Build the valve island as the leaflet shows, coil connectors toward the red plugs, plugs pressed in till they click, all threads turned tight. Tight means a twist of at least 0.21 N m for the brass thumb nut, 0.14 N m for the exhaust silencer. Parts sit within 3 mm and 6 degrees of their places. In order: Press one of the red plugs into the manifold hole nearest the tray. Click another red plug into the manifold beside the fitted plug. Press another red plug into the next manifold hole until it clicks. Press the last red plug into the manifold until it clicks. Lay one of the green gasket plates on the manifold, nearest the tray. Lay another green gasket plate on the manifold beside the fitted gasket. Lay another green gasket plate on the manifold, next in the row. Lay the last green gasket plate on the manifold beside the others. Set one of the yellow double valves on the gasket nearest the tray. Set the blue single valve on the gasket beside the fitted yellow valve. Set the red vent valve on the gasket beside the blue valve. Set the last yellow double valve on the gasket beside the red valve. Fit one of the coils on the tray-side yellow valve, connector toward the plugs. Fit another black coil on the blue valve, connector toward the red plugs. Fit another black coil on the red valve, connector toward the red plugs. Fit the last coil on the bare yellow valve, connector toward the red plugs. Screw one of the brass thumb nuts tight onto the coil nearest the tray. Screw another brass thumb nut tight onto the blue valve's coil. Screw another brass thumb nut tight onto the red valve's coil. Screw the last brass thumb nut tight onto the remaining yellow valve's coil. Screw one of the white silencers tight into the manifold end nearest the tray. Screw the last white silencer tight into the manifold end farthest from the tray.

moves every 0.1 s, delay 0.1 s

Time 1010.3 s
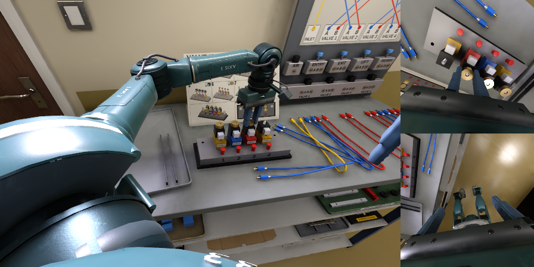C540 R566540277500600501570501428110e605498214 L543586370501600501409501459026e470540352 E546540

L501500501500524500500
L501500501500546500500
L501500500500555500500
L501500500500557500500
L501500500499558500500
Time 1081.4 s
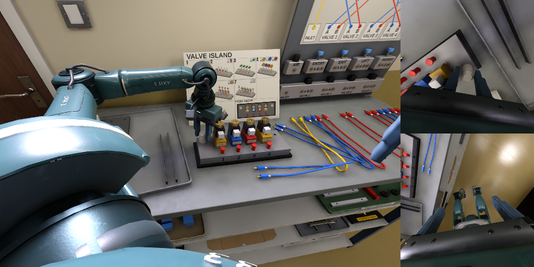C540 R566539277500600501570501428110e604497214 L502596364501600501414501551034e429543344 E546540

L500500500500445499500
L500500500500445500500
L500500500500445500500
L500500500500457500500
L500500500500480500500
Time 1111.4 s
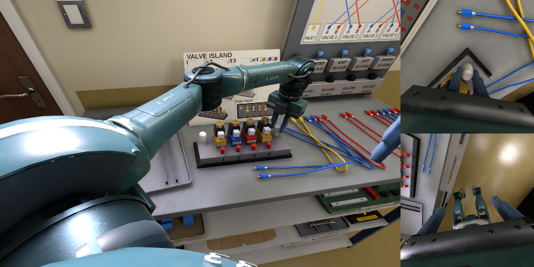C540 R566539277500600501570501428110e605497214 L571595374501600501562500421024e501542343 E546540

hold
L500502500500501500500
hold
L500502500500500500510
L501502500500500500509
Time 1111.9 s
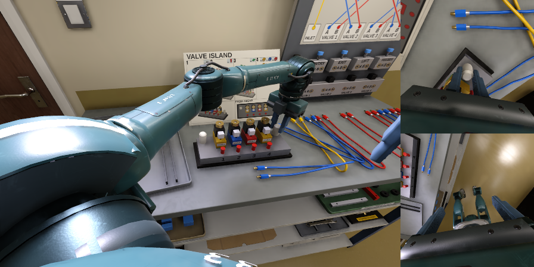C540 R566539277500600501570501428110e605497214 L571595374501600501558500418026e501542342 E546540

hold
L500500500
L500500500500496500500
L500500500500477500500
L500500500500457500500
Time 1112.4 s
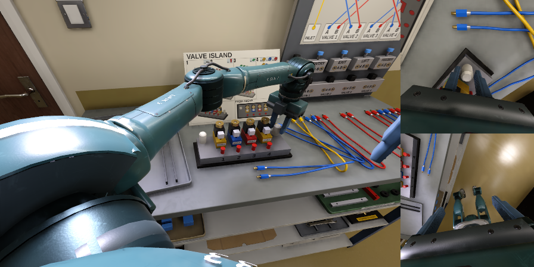C540 R566539277500600501570501428110e605497214 L571595374501600501563500422033e501542342 E546540

L499500500500447500500
L500500500500445500500
L500500500500445500500
L500500500500445500500
L500500500500445500500
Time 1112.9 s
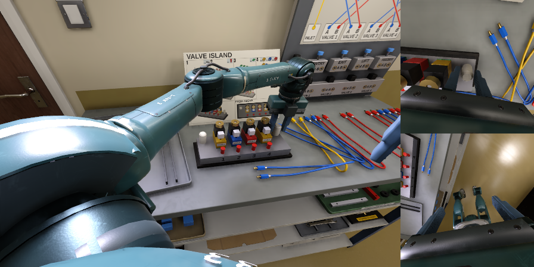C540 R566539277500600501570501428110e604497214 L571595374501600501599499510033e501542342 E546540

L500500500500445500500
L500500500500445500500
L500500500500445500500
L500500500500445500500
L500500500500445500500
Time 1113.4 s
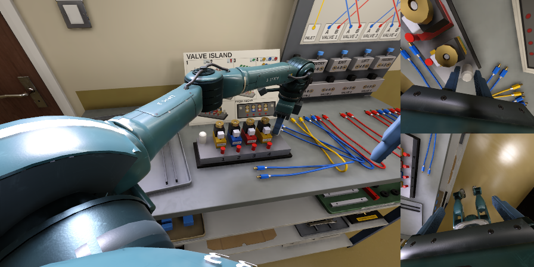C540 R566539277500600501570501428110e604497214 L571595374501600501542499591033e501543342 E546540

L500500500500445500500
L500500500501445500500
L500500500501445500500
L500500500500446500500
L500500500500445500500
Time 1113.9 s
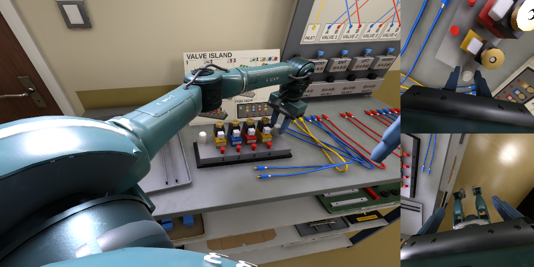C540 R566539277500600501570501428110e605497214 L571595374501600501444500583033e501543342 E546540

L500500500500445500500
L500500500500445500500
L500501500500445500500
L500501500500445500500
L500500500500445500500
